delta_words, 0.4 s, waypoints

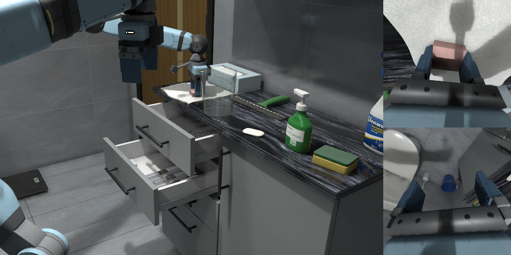R -106 215 796, 0 100 0, 23 0 97, 94. L 26 462 1427, 0 100 0, -25 0 97, 49. Camera 1331, 0 40 92, 100 -1 0

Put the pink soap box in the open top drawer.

R right 0 L left 40 up 40 near 10 tipaway 1 ccw 5 tipright 3 close 2
